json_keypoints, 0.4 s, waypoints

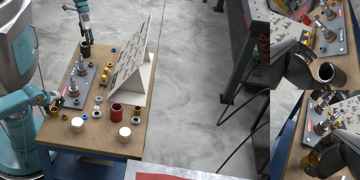R 325 -216 44, 1 0 -100, 41 91 0, 27, tips 15 24 124, 21 67 125, 4 65 125. L 353 246 107, 0 0 -100, -59 81 0, 72, tips 15 -3 125, 21 -90 126, 4 -90 125. Base. Camera 729 -1095 1123, -4 71 -71, 99 14 8
{"right": {"points": [324.5, -216.1, 164.5, 315.7, -237.5, 44.4, 334.6, -195.0, 44.5], "thumb": [15.3, 24.4, 123.9], "index": [20.8, 66.6, 124.9], "middle": [3.8, 65.4, 124.9]}, "left": {"points": [353.2, 245.5, 227.2, 326.1, 283.2, 107.4, 380.6, 208.9, 107.1], "thumb": [15.2, -2.9, 124.5], "index": [21.2, -90.0, 125.6], "middle": [4.5, -90.2, 125.4]}, "base": [0.0, 0.0, 0.000]}

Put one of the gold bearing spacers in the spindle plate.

{"right": {"points": [337.2, -199.6, 247.1, 330.1, -214.0, 127.2, 343.9, -186.1, 127.1], "thumb": [16.3, 41.3, 120.0], "index": [20.7, 55.4, 122.1], "middle": [4.6, 59.1, 122.8]}, "left": {"points": [353.1, 245.9, 227.2, 325.9, 283.5, 107.4, 380.5, 209.2, 107.1], "thumb": [15.3, -2.6, 124.6], "index": [20.8, -90.3, 125.4], "middle": [4.0, -91.1, 125.3]}, "base": [-0.1, 0.1, 0.000]}
